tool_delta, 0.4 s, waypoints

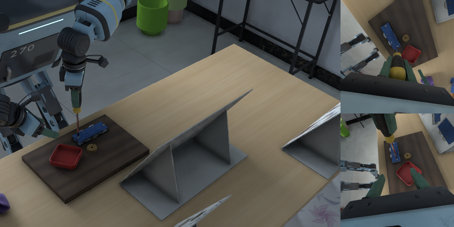R -299 969 1090, 50 71 49, 70 0 -71, 70. L -220 915 1169, -1 100 0, 3 0 -100, 29. Base. Camera 1895, 5 63 78, 100 -8 0

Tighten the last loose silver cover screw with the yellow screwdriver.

R500500500 L500500505500500500471 B500500500
